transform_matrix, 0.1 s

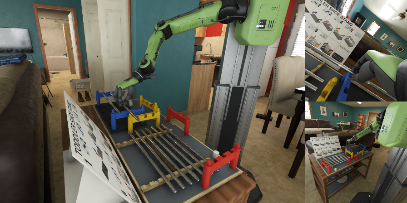R 343 -642 159, 15 -17 -98, 65 -73 22, 7, tips 14 37 125, 22 59 127, 4 59 125, -10 40 66. Base. Camera 1044 -355 441, -92 -18 -34, -20 98 3
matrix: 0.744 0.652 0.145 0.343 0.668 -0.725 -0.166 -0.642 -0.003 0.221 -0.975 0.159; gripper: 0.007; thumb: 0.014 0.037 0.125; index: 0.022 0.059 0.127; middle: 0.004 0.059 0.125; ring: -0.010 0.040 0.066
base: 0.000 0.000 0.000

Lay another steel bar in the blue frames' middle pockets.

matrix: 0.741 0.663 0.105 0.306 0.671 -0.738 -0.071 -0.683 0.030 0.123 -0.992 0.157; gripper: 0.000; thumb: 0.015 0.054 0.119; index: 0.022 0.051 0.125; middle: 0.005 0.049 0.121
